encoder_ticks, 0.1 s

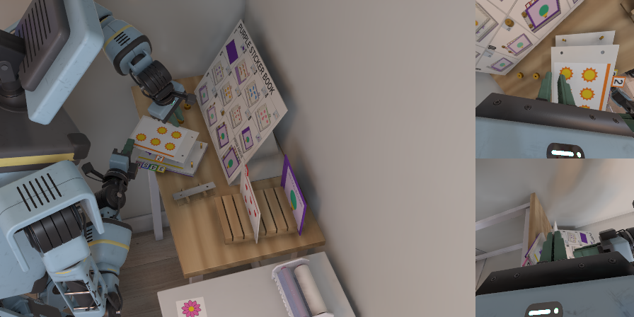R joints 27 12 -57 113 -35 -19 137, 387 119 885, 68 73 1, 5 -6 100, 2. L joints 124 24 -110 104 -105 73 16, 532 96 929, 33 6 -94, -86 -38 -33, 13. Torso joints 431. Base. Camera -68 -1040 2154, 40 55 -73, 83 -55 4
2352,2182,1396,3333,1652,1836,3603,2,3464,2325,798,3231,856,2877,2232,13,431,0,0,2048

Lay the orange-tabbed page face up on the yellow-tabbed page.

2351,2185,1399,3329,1650,1843,3605,0,3464,2326,798,3232,856,2877,2232,13,431,0,0,2048
